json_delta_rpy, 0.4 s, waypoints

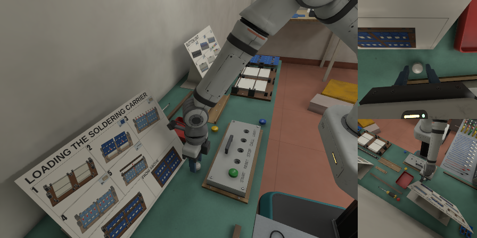R 574 186 826, 0 0 -100, -11 -99 0, 44. Base. Camera 451 613 1370, 30 -73 -61, -94 -33 -6

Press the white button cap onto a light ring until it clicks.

{"arm": {"position": {"x": 0.4, "y": -0.3, "z": -3.7}, "rotation": {"roll": 0.5, "pitch": -0.2, "yaw": 0.0}, "grip": 0.16}}
